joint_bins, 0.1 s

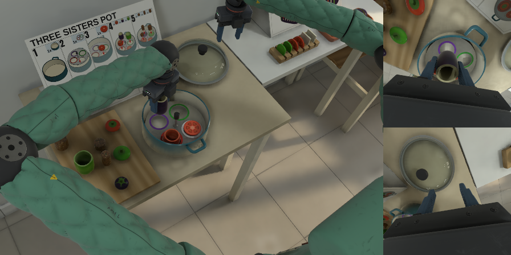R joints 106 25 -96 79 -77 93 -127, 894 -56 962, 0 0 -100, 2 -100 0, 58. L joints -45 134 49 115 115 -73 90, 687 237 926, 0 0 -100, 58 -82 0, 47. Torso joints 459. Base. Camera -20 449 1917, 50 -24 -83, -28 -95 10

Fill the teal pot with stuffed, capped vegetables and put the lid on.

128 128 128 128 128 128 128 135 126 128 127 129 126 130 129 105 128 128 128 128
